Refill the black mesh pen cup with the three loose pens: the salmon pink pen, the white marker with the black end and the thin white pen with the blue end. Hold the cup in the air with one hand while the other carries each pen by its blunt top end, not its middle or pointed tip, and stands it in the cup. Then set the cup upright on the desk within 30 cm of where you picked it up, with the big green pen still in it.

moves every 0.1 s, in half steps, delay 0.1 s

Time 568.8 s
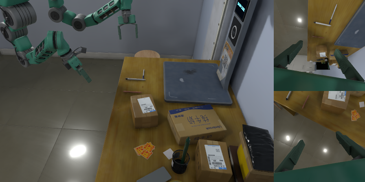C540 R429673483539592509558484420104e338665523 L483668588508590457599486491104e395654626

hold
B500496500
B500487500
B500475500
B500462500
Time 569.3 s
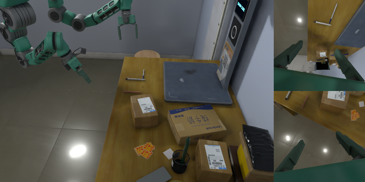C540 R428673478539592510558484420104e338665517 L483667584508590457599486491104e394654621

B500452501
B500443501
B500439501
B500438501
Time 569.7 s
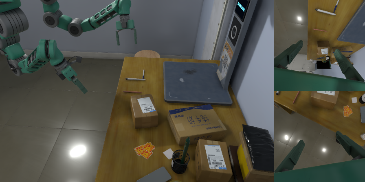C540 R427673454539592509558484420104e336665494 L481668559509590457599486491104e392654597

B499439500
B499442500
B500448501
B500457501
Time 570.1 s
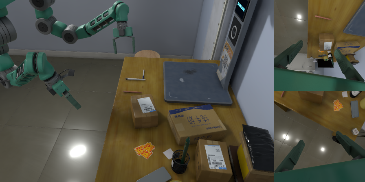C540 R425673427539592509558484420104e334665468 L478668533509590457599486491104e390654572

B500468500
B500480500
hold
hold
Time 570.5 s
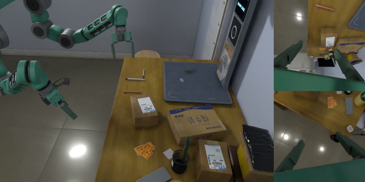C540 R424673418539592510558484420104e333665458 L478668524509590457599486491104e389654562

hold
hold
hold
hold
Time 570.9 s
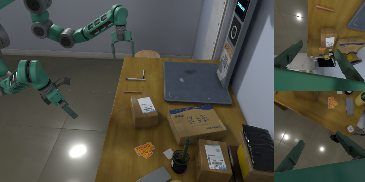C540 R424673419539592510558484420104e333665459 L478668525509590457599486491104e389654562

hold
R508500497502506498495
R517500493501514496500
R531500489503524491500
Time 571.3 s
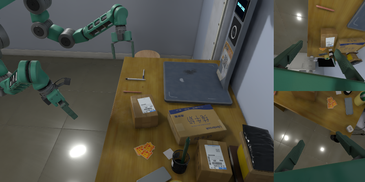C540 R426673418540591508554484417104e334666458 L478668525509590457599486491104e389654562

R542498485504534487500
R552498480504544485500
R557498477505548483500
R559498477505550483500
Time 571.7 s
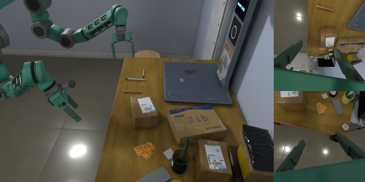C540 R436673414550586498526482405099e336670456 L478668525509590457599486491104e389654562

R557500475505550483500
R555498475505550481500
R555498473505550481500
R555498475505550483500
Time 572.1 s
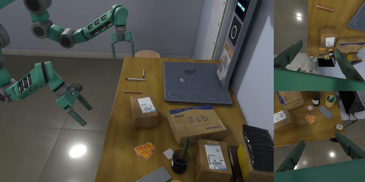C540 R448673409557580481488486402099e339673453 L478668525509590457599486491104e389654562

R555500475505552483500
R555500475505552483500
R553500474505550481500
R559498473503544479500
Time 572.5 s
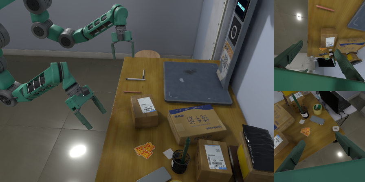C540 R458673404556575465455492411099e344674450 L478668525509590457599486491104e389654562

R564498472498536476500
R580496469489526471500
R592494466483514466500
R603492462474504464500
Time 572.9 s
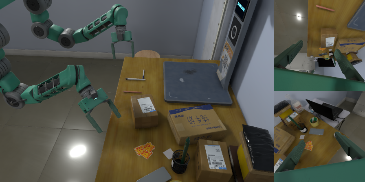C540 R474672397559562449435499424099e353675448 L478668525509590457599486491104e389654562

R609490461470498460500
R610488463467496459500
R610486465467494459500
R606486465466494461500
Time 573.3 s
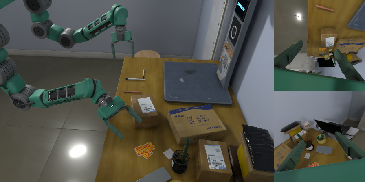C540 R499670388574527438436501423099e363676445 L478668525509590457599486491104e389654562

R602488468468494461500
R593490473472490466500
R582492479476486473500
R567498486484478486500
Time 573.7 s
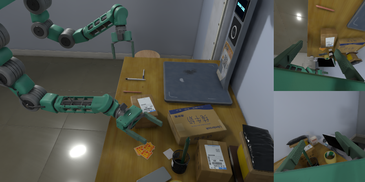C540 R519667382581495441441500419099e377674442 L478668525509590457599486491104e389654562

R550506494492470501500
R528508496497472507500
R512508498499480508500
R504504501501486506500
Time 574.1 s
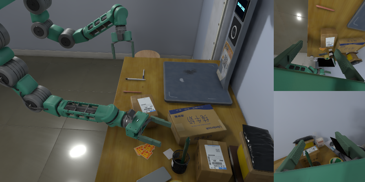C540 R527668382590495457457496410099e380672438 L478668525509590457599486491104e389654562

R506502501501488506500
R506504501501488506500
R504498501501490506500
R504498499501490506500
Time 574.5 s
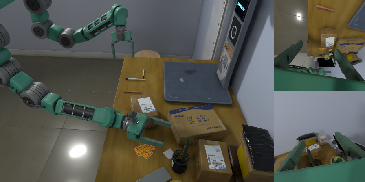C540 R528669382594500465465495407099e380662437 L478668525509590457599486491104e389654562

R504498501501490506500
R502496502501488506500
R501496506503482508500
R503500508504478512500e511432482
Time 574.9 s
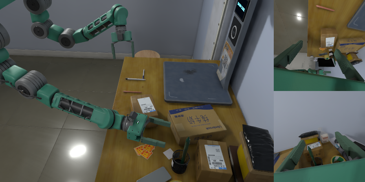C540 R529668383596504474474495404099e383642434 L478668525509590457599486491104e389654562

R505504509502476514500e507474483
R507512509503472518500e511486478
R509508509505464521500e521478468
R507512509506458523500e530482461
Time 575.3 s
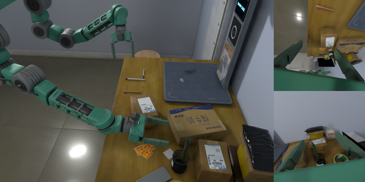C540 R530670385599516495495495400099e386637430 L478668525509590457599486491104e389654562

R505510509506458523500
R504508510505464521500
R501504508502476516500
R501502504501486508500
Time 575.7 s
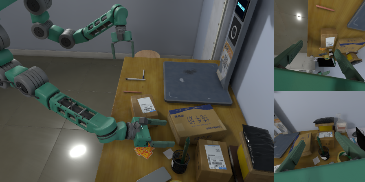C540 R531671387593530520521499402099e392634422 L478667525509590457599486491104e390655562

R498504502501494504500
hold
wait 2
R500502502 L500502500
R500508502e500518500 L500508500
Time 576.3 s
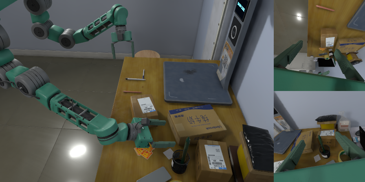C540 R531671387592531522523500403099e393634421 L478668525509590457599486491104e390655562

R500520500e500530500 L500520500
R500532500e500538500 L500532500
R500540500 L500540500
R500550500e502542498 L500550500e492536501
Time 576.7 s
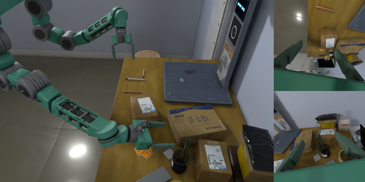C540 R531677387592531522523500403099e393640421 L478673525509590457599486491104e390661562

R500550500e502550498 L500550500e494542501
R500550500e500552500 L498550500e500550500
R500544500e500548500 L500544500e500548500
R500544500e500546500 L502546500e500546500
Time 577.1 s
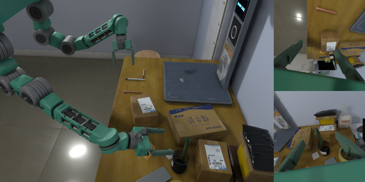C540 R531687387592531522523500403099e393651421 L478683525509590457599486491104e389670562

R500544500e500544500 L500544500e500544500
R500544500e502544498 L500544500e500544500
R500544500e502544500 L500542500e500544500
R500542500e500544500 L500542500e500544500
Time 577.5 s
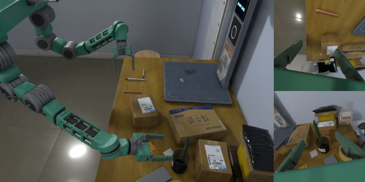C540 R531696387592531522523500403099e393658421 L478692525509590457599486491104e389678562

R500542500e500544500 L500542500e500544500
R500544500e500544500 L500546500e500544500
R500542500e500542500 L500542500e500542500
R500540500e500542500 L500540500e500542500
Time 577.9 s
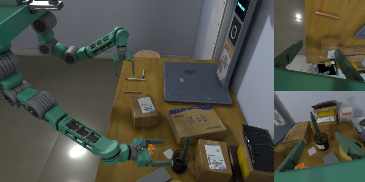C540 R531705387592531522523500403099e393667421 L478701525509590457599486491104e389687562

R500540500e500542500 L500540500e500542500
R500542500e502544500 L500544500e500542500
R500540500e500542500 L500540500e500540500
R500530500e500536500 L500530500e502536500
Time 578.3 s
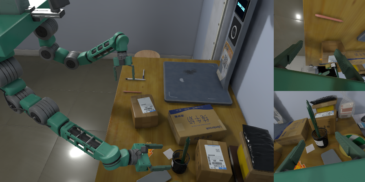C540 R531715387592531522523500403099e393679421 L478711525509590457599486491104e389698562

R500518500e500524500 L500516500e504524499
hold
hold
hold
